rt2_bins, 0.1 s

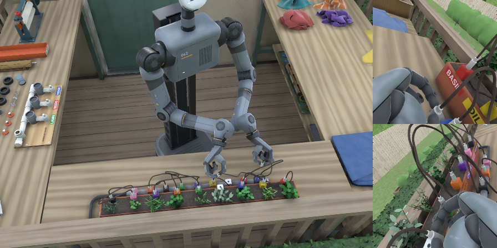R 627 -183 148, 88 -7 -47, -20 -96 -22, 0, tips 16 36 107, 25 57 109, 6 45 63, -14 43 56. L 648 50 74, 64 -58 -50, -56 -80 22, 0, tips 17 -35 107, 25 -58 109, 6 -45 63, -14 -43 56. Base. Camera 1157 -604 1412, -54 28 -80, 49 87 -3

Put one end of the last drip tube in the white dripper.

0 128 128 127 128 128 128 254 128 128 128 128 128 128 128 128 128 128 128 128 128 128 128 128 128 128 255 128 128 128 128 128 128 128 128 128 128 128 128 128 128 128
